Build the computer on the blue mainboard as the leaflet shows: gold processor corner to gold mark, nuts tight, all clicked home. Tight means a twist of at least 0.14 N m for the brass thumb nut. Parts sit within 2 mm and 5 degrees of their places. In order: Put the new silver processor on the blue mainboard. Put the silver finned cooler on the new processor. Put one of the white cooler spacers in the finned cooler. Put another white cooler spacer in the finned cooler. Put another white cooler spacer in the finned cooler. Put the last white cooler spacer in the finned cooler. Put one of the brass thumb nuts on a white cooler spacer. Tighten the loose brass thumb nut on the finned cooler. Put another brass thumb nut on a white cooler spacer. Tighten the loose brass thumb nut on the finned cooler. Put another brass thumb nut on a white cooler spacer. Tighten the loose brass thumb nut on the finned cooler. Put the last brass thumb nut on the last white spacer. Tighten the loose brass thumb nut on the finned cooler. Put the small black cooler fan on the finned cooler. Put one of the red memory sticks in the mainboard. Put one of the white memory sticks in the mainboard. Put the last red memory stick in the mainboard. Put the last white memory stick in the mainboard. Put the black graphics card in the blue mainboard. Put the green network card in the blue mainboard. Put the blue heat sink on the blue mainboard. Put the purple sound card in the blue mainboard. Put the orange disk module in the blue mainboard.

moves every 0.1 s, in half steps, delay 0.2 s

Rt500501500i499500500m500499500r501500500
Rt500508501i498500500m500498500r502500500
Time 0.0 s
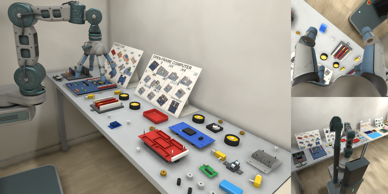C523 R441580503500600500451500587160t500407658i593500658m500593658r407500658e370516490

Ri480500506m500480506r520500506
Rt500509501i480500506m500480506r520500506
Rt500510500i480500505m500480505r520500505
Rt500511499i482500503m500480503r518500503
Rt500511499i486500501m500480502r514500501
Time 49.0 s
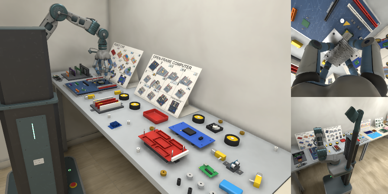C523 R426612619500600500585500552052t500466657i548500657m500537657r451500657e368516590

R475518534500490500500i469496490r532496490
R475520534500490498500i469496490m500471487r532496490
R480516529500490498500i469496490r531496490
R485510519i469496490r531496490
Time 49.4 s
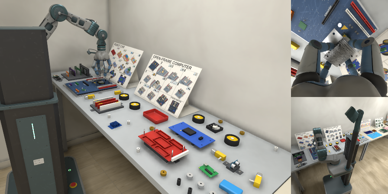C523 R422615624500600500582500557052t500466657i548500657m500537657r452500657e366517593

R492506511i469496490r532496490
R497502505500498500500i469496490r532496490
Ri469496490r532496490
Ri469496490r532496490
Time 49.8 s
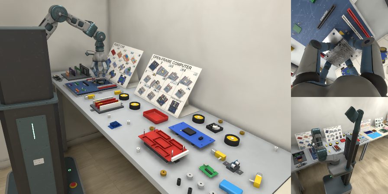C523 R420618628501600500580500560052t500466657i548500657m500537657r452500657e366518595

Ri469496490r532496490
Ri469496490r532496490
Ri469496490r532496490
Ri469496490r532496490
Ri469496490r532496490
Ri469496490r532496490
R498504500i469496490r532496490
R498510502500500502500i469496490r532495490
R498512502i469496490r532495490
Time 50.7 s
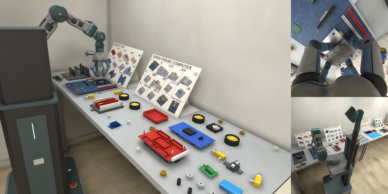C523 R420618628501600500579500561052t500466657i548500657m500537657r452500657e366518595

R502508500i469496490r532495490
R500506498i469496490r532495490
R500504498i469496490r532495490
R500504500i469496490r532495490
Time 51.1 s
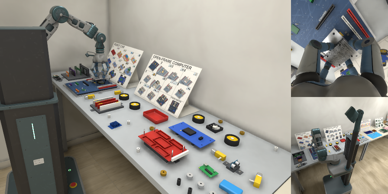C523 R420620629500600500579500561052t500466657i548500657m500537657r452500657e367519595

R500506500i469496490r532495490
R500510500i469495490r532495490
R498514500i469495490r532495490
R498516500i469495490r532495490
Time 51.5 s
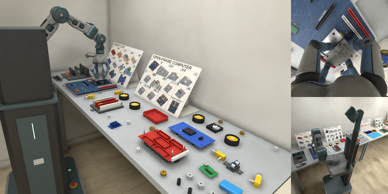C523 R420622628500600500579500561052t500466657i548500657m500537657r452500657e368520596

R500516500i469495490r532495490
R500514500i469495490r532495490
R500510500i469495490r532495490
R500508500i469495490r532495490
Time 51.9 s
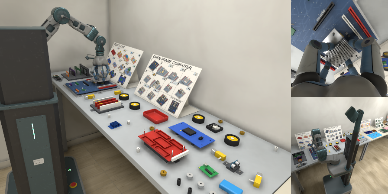C523 R420626628500600500579500561052t500466657i548500657m500537657r452500657e369521597

R500508500i469495490r532495490
R500506500i469495490r532495490
R500504500i469495490r532495490
Rt500519493i469495490r532495490
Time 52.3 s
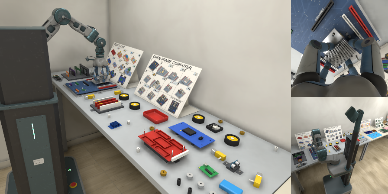C523 R420628629500600500579500561052t500466657i548500657m500537657r452500657e369522597

Ri469495490r532495490
Ri469495490r532495490
Ri469495490m500472487r532495490
Ri469495490r532495490
Ri469495490r532495490
Ri469495490r532495490
Ri469495490r532495490
R500504500t500515495i476497493m500478491r524497493
R500502500t500505499i492499499m500492498r508499499
R500500500t500499500i501500500m500501500r499500500
Rt500497500i503500500m500503500r497500500
R500498500t500495500i505500500m500505500r495500500
R500488500t500477499i517500500m500519500r483500500
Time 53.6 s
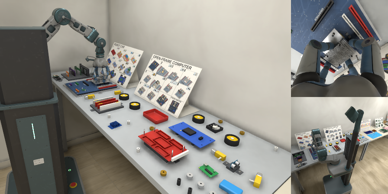C523 R420628629500600500579500561056t500464658i550500657m500539657r449500657e369522597

R500476500t500476499i517500500m500520500r483500500
R500460500t500483500i510500500m500515500r490500500
R500450500t500495500i499500500r501500500
R500458500i493500500r507500500
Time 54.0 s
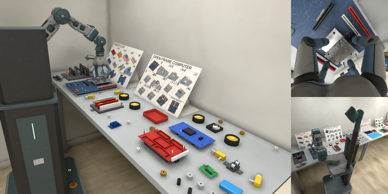C523 R420623629500600500579500561096t500441657i565500657m500556657r434500658e368520596

R500476500
R500490500
hold
hold
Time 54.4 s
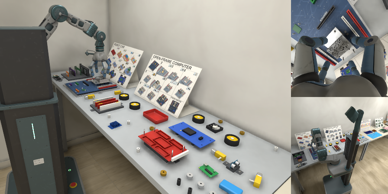C523 R420617629500600500579500561098t500441658i559500658m500558657r440500658e366518595

hold
R502500490500502500500t500512500i488500500m500488500r512500500
R507500477500504500500
R513502455500508500500t500512500i488500500m500488500r512500500
R519502436500512500500t500512500i488500500m500488500r512500500
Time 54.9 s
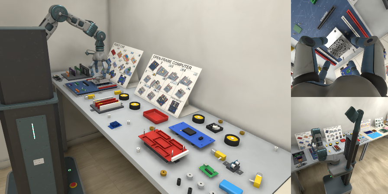C523 R420617628500600500580500560094t500443658i557500658m500557657r442500658e366517594

R524504415500516500500t500512500i488500500m500488500r512500500
R529504398500518500500t500512500i488500500m500488500r512500500
R532504390500520500500t500512500i487500500m500488500r513500500
R531504388500520500500t500512500i488500500m500488500r513500500
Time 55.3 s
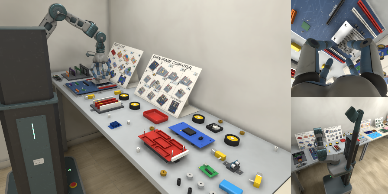C523 R424618612500600500585500552059t500462658i540500658m500539658r460500658e368515586

R531504388500520500500t500506500i488500500m500489500r512500500
R533504388498522500500t500506500i494500500m500495500r506500500
R533504388498522500500t500502499i498500499r502500499e526504460
R531504388500520500500t500508497i492500496m500492496r509500496e528508457
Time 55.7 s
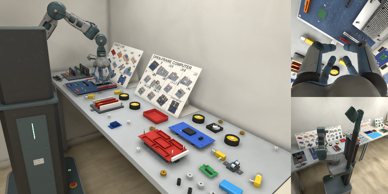C523 R431619588500600501592500539034t500473658i526500658m500526658r474500658e372513577

R531504388500520500500t500501500i499500500m500499500r501500500e532508457
R533506388498520500500t500505498i491500496m500491496r509500496e534508458
R533506388498520500500t500509496i484500493m500484493r515500493e538512456
R531506388500522500500t500498501i502500501m500502501r498500501
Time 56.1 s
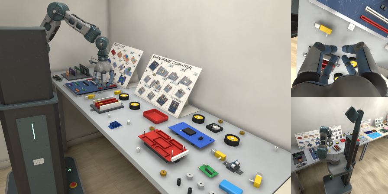C523 R438620563500600501597500524025t500478656i522500656m500522656r478500656e379515568

R531504388500522500500
R531504388498520500500
R533504388498520498500
R531504388500520498500i502500501r498500501
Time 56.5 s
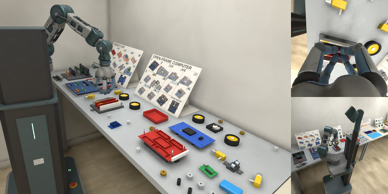C523 R445621539499600501600501508024t500478657i520500656m500520656r480500656e388518557

R530504394500520500500
R528504405500518500500
R523504424498514498500
R516502443498510498500
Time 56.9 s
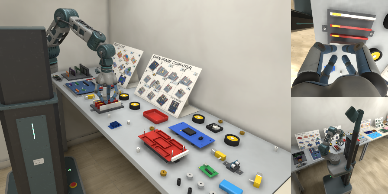C523 R450622518499600501600501495028t500476657i523500657m500523657r477500657e395522548

R509500466
R505500481500504500500
hold
hold
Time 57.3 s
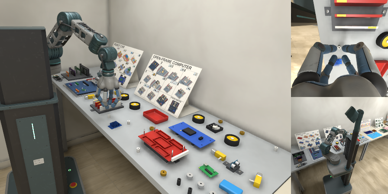C523 R454622505499600500599501487028t500476657i524500657m500524657r477500657e401525540

R500500500
hold
hold
hold
R500508500
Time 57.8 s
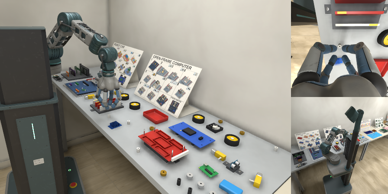C523 R454622504499600500599501486028t500476657i524500657m500524657r477500657e401525540

R500520500
R502538502500500498500
R502550502
R500552500
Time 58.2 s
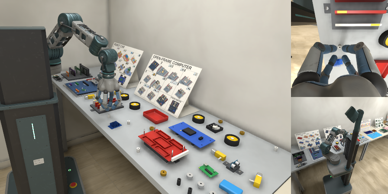C523 R455625504500600500599501486028t500476657i524500657m500524657r477500657e402526539

R500544500
R500530500
R500516500
R500506500
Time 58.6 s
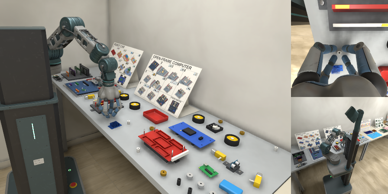C523 R455636504500600500599500486028t500476657i524500657m500524657r477500657e404530537

hold
hold
hold
Rt500505500i495500500m500496500r505500500
hold
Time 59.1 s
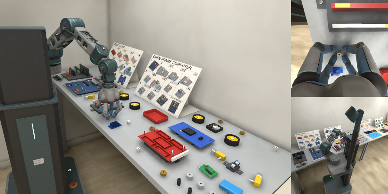C523 R455637504500600500599500486028t500476657i524500657m500524657r477500657e405531537

Rt500505500
Rt500505500i495500500m500496500r505500500
Rt500505500i495500500m500496500r505500500
Rt500505500m500496500r505500500
Rt500505500i495500500m500496500r505500500
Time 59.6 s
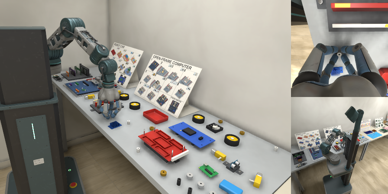C523 R455637504500600500599500486017t500483658i518500657m500519657r482500657e405531537

Rt500505500i495500500m500496500r503500500
Rt500502499i497500499m500498499r503500499
Rt500505497i492500495m500492496r509500495
Rt500508494i487500491m500487492r514500491
